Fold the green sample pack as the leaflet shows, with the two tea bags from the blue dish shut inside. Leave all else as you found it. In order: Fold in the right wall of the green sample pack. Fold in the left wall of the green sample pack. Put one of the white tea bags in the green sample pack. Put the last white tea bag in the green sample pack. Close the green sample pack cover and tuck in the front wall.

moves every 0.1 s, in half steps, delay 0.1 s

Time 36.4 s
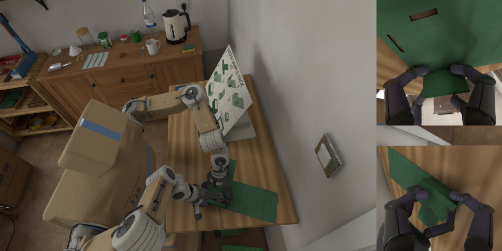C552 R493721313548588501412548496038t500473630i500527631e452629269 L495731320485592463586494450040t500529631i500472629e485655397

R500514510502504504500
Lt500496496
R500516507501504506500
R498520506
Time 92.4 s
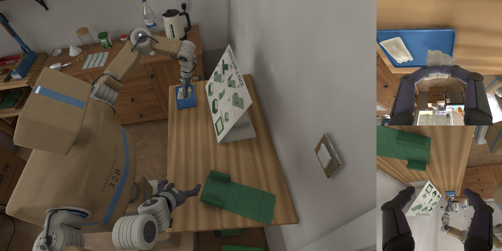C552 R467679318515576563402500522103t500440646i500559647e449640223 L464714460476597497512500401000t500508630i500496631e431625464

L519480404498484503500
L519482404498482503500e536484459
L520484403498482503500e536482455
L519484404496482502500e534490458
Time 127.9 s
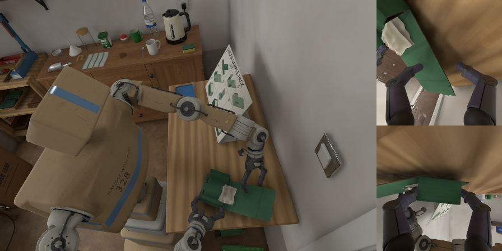C552 R490721314534557575408506538077t500452646i500546646e431679219 L534722328493585448579537548066t500542642i500459643e480652381

R499508502498500493500 L483502472e498500493
R499502502500500497500 L480498470
L480496473
L486490482
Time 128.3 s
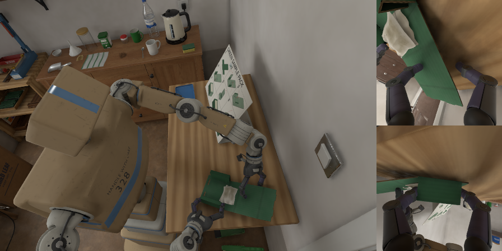C552 R490723314539556573408516537077t500452646i500546646e429680219 L532723322493585448579536548066t500542642i500459643e479652380

L491486496
L493488502
hold
hold
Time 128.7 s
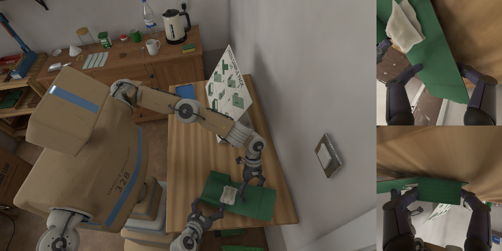C552 R490723314539556573409515537077t500452646i500546646e429680219 L531722319493585448579536549066t500541642i500459643e479651378

Rt500511500i500483499
Rt500501500i500500501
Rt500498500i500502500
Rt500496500i500504500
R498498503t500492500i500508500
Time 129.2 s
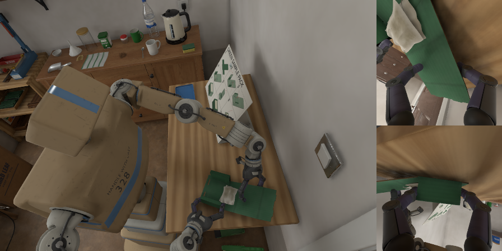C552 R490723314539556573408515537081t500450646i500548647e429680219 L531722319493585448579536549066t500541642i500459643e479651378

Rt500492500i500509500
Rt500496500i500506500
Ri500502500
Rt500501500
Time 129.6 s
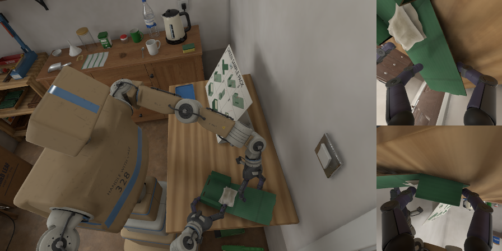C552 R490723314539556573409516537097t500442646i500556647e429681219 L531722319493585448579536549066t500542642i500459643e479651378

Rt500501500i500499500
R496494499
R493490492
R489484484
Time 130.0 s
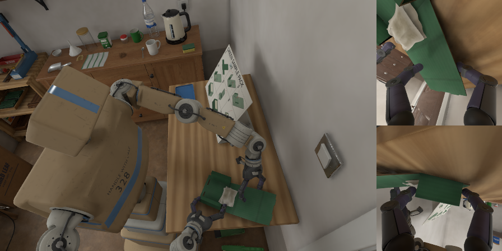C552 R490723314539556573409516537096t500444646i500556647e429680218 L531722319493585448579536549066t500542642i500459643e479651378

R485476476
R484478478
hold
R497494500
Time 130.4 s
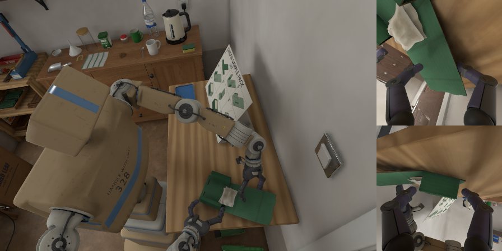C552 R487720309539556573409516537096t500444646i500556647e426677214 L531722319493585448579536549066t500542642i500459643e479651378

hold
hold
R499498502
hold
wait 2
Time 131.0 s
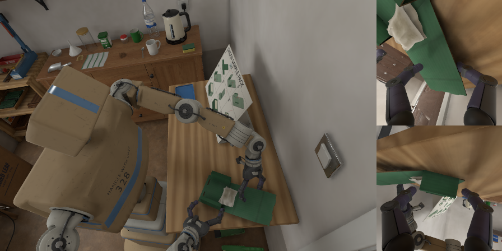C552 R487719309539556573409516537096t500444646i500556647e426677214 L531722319493585448579536549066t500542642i500459643e479651378

hold
R501494498501510506500t500505500i500496500 L493496502
R505490494504520511500t500512501i500488500 L494496501
R507488490506524512500t500511500i500488499 L496496499
R507490490504524511500t500508499i500488495
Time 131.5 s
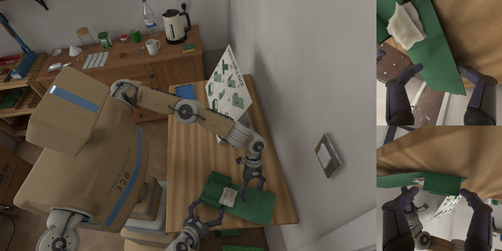C552 R488718308543556570412510546082t500451646i500549647e425677214 L531722319493585448579537549066t500542642i500459643e478651378

R508492493504522511500t500504497i500488487 L494496501
R507492498504520511500t500503496i500491489e508492499 L494496501
R507490498503520510500t500505493i500496493e512492501 L494496501e500506500
R508490496503520510500t500506492i500498495 L494496501e500504500
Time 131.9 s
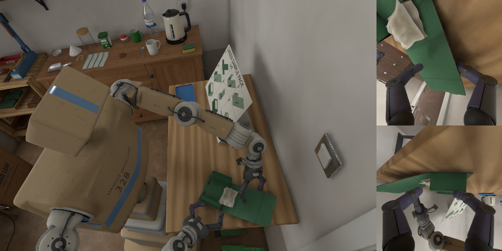C552 R490717306549558565420501560060t500458643i500534635e426677213 L531722318493585448579536548066t500542642i500459643e478652377

R508492499503516510500i500499497 L494496501498502499500e500506497
R509492502502514507500t500503496 L493498500e498508496
R510494507t500502497 L493498500500502500500e497512498
R508496513t500503497 Le498508499
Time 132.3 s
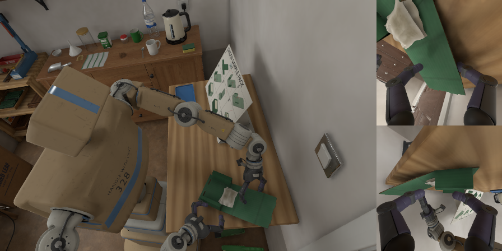C552 R493716305553559560427496569053t500464635i500533632e428676214 L531722317492585448580536548066t500542642i500459643e478653377

R507500518499500502500t500502502i500495499 L493496502500502500500
R506498522t500499501i500499500 L493494502e500504500
R506498519t500501499i500499500 L492496501500502500500e500502503
R502500514t500501496i500502500 L490496503e498506499
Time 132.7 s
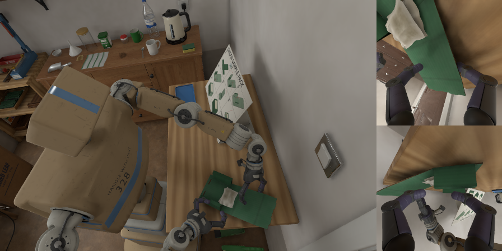C552 R495716309553560560428495569049t500465635i500531632e431677217 L531722316491585448581536547066t500542642i500459643e477654376

R498508509i500502500 L490496503498504499500e496508495
R498516503 L490496503e496510495
R499516502 L489496504500504500500e498506499
R499516502 L489494504
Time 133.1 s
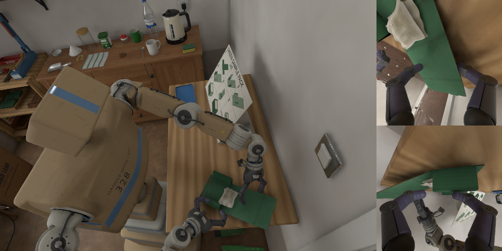C552 R495718310553560560428495569050t500467631i500533631e432678219 L530722316491585448582536545066t500542642i500459643e477654376

L490484507502504501500
Ri500500502 L490472507504506501500
Ri500501503 L487460508506510502500
L483452510508512503500
